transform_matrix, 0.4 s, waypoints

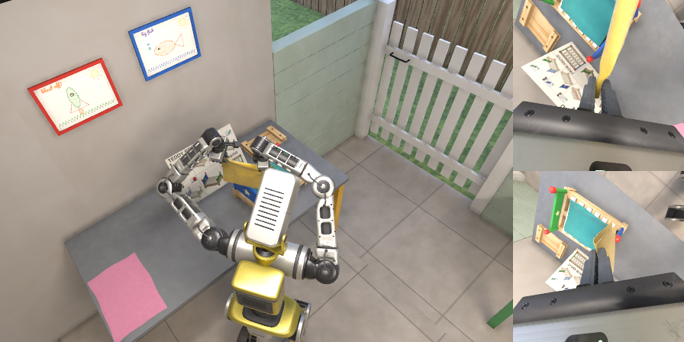R 425 119 431, 34 1 -94, -91 -24 -33, 2. L 422 320 431, 34 1 -94, -94 -2 -34, 11. Base. Camera -569 -263 1606, 61 27 -75, 32 -94 -7
right matrix: 0.231 -0.911 0.340 0.425 -0.970 -0.243 0.008 0.119 0.075 -0.332 -0.940 0.431; gripper: 0.002
left matrix: 0.024 -0.942 0.336 0.422 -1.000 -0.023 0.007 0.320 0.001 -0.336 -0.942 0.431; gripper: 0.011
base: 0.000 0.000 0.000

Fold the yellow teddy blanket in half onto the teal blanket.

right matrix: 0.229 -0.912 0.341 0.425 -0.970 -0.242 0.007 0.119 0.077 -0.332 -0.940 0.431; gripper: 0.003
left matrix: 0.025 -0.941 0.337 0.421 -1.000 -0.024 0.007 0.320 0.002 -0.337 -0.941 0.431; gripper: 0.008
base: -0.013 0.002 -0.237
